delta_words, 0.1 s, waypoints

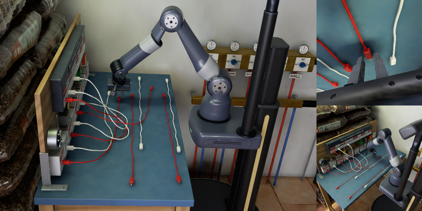R -145 871 1721, -3 87 50, -100 0 -6, 22. Base. Camera 900, 3 47 88, 100 -6 0

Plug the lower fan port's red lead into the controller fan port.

R down 10 tipaway 0 B500500500
